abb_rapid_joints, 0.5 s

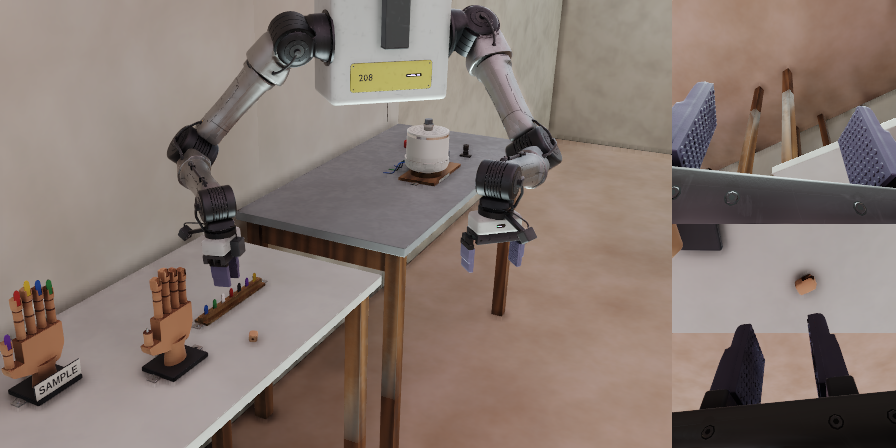R joints -21 40 9 110 44 -87 129, 300 -450 948, 4 7 -100, -84 54 0, 36. L joints 48 9 -51 74 41 -101 45, 576 52 1051, 0 0 -100, 0 -100 0, 94. Torso joints 562. Camera 1875 -636 1719, -89 25 -38, 27 96 0
T_ROB_R: MoveAbsJ [-20.9,39.7,8.9,110.2,43.9,-87.4,129.0], vmax, fine, tool0;
T_ROB_R: g_MoveTo 35.9;
T_ROB_L: MoveAbsJ [48.0,8.6,-50.5,73.5,40.5,-101.0,44.7], vmax, fine, tool0;
T_ROB_L: g_MoveTo 94.0;
Set_torso [562.4];

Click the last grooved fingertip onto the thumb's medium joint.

T_ROB_R: MoveAbsJ [-27.1,22.4,22.0,111.0,47.7,-69.8,137.0], vmax, fine, tool0;
T_ROB_L: MoveAbsJ [48.0,8.6,-50.5,73.6,40.5,-101.2,44.7], vmax, fine, tool0;
